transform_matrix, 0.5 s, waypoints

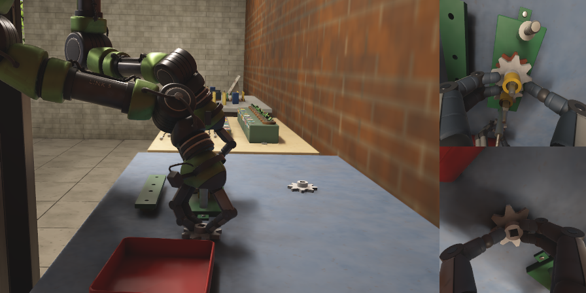R 379 -226 10, 0 0 -100, -82 58 0, 19, tips 0 -18 128, 12 18 130, -12 18 130. L 381 27 79, 0 0 -100, 99 14 0, 36, tips 0 27 130, 12 -26 131, -12 -26 131. Base. Camera 388 -1014 320, 3 98 -18, 100 -2 2
right matrix: -0.575 -0.818 -0.002 0.379 -0.818 0.575 -0.004 -0.226 0.004 -0.001 -1.000 0.010; gripper: 0.019; thumb: 0.000 -0.018 0.128; index: 0.012 0.018 0.130; middle: -0.012 0.018 0.130
left matrix: -0.141 0.990 0.002 0.381 0.990 0.141 0.002 0.027 0.002 0.002 -1.000 0.079; gripper: 0.036; thumb: 0.000 0.027 0.130; index: 0.012 -0.026 0.131; middle: -0.012 -0.026 0.131
base: 0.000 0.000 0.000

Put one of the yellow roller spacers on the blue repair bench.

right matrix: -0.575 -0.818 -0.001 0.379 -0.818 0.575 -0.004 -0.226 0.004 -0.002 -1.000 0.010; gripper: 0.027; thumb: 0.000 -0.023 0.129; index: 0.012 0.022 0.130; middle: -0.012 0.022 0.131
left gripper: 0.017; thumb: 0.000 0.017 0.129; index: 0.012 -0.020 0.130; middle: -0.012 -0.016 0.130
